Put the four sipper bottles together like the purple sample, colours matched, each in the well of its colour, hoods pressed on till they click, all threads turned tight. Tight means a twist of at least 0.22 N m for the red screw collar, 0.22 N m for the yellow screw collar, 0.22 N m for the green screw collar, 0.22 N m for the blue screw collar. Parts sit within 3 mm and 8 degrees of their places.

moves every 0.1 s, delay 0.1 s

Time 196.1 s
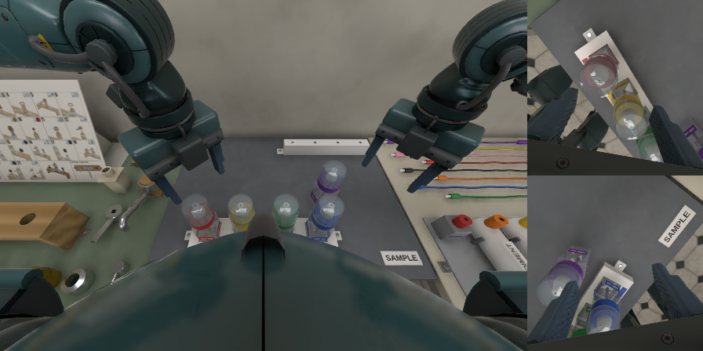C552 R562572311500600500571500430078e628525275 L470569302501600500570499571078e398512297 E500552

L443503512
L443505512
L443506512
L446507511
L457506509
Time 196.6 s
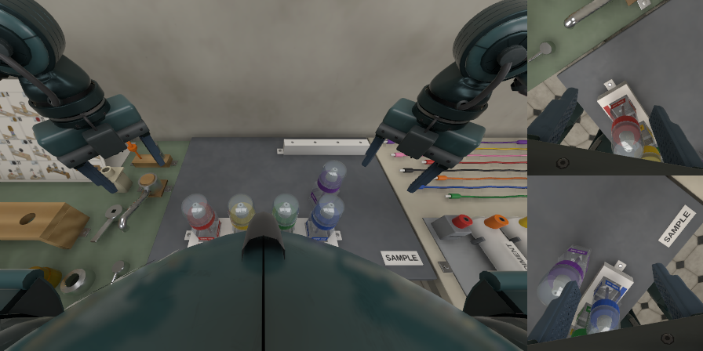C552 R562572311500600500571500430078e628525275 L440570308501600500570499571078e376523274 E500552

L470504507
L484502504
hold
hold
hold
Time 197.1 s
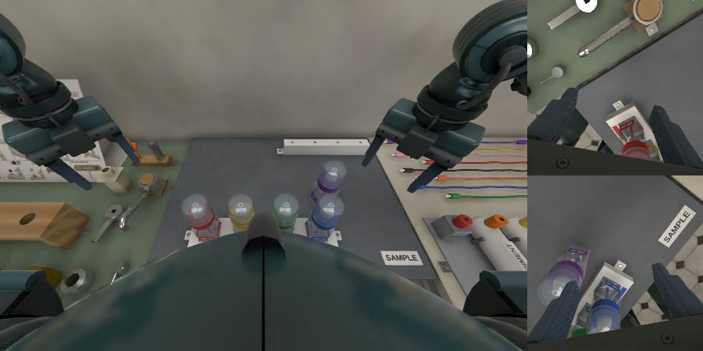C552 R562572311500600500571500430078e628525275 L429572310501600500571499571078e371528263 E500552

hold
hold
hold
hold
hold
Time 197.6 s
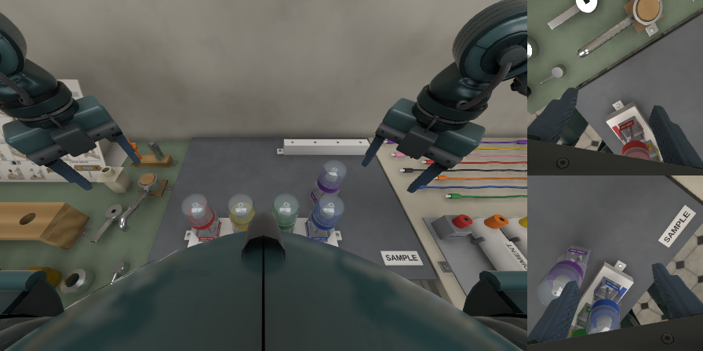C552 R562572311500600500571500430078e628525275 L429572310500600500571499571078e371528264 E500552

hold
hold
hold
hold
hold
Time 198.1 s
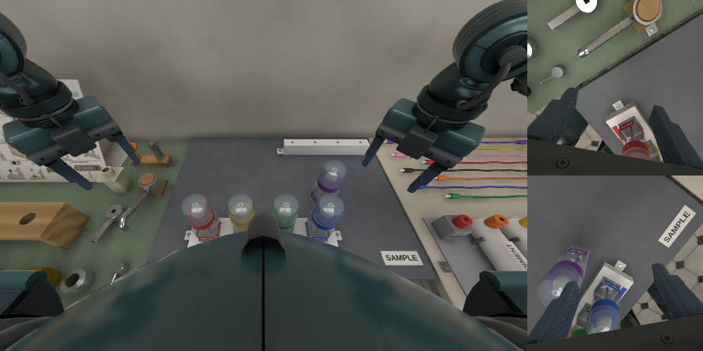C552 R562572311500600500571500430078e628525275 L429572310500600500571499571078e371528264 E500552

done
